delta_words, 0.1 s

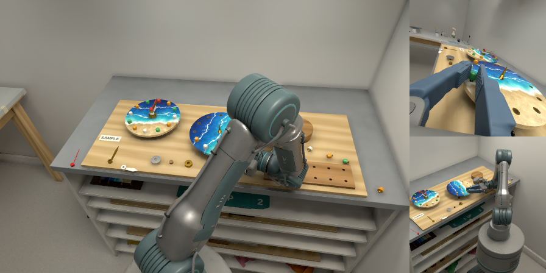R 14 701 659, -85 4 53, 53 0 85, 14. Base. Camera 789, -4 71 71, 100 5 0

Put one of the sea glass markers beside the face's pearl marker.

R left 1 down 2 near 1 tipaway 0 close 3
